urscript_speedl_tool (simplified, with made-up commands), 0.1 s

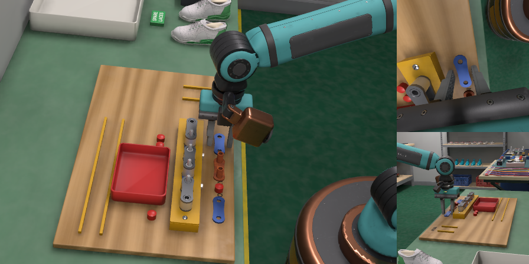R 145 944 1129, 0 100 0, 100 0 -3, 34. Camera 972, 6 63 77, 99 -10 0

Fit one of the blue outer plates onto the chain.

speedl(in_tool([-0.006, 0.001, 0.000, 0.00, 0.00, 0.00]), a=5)
rq_move(255)
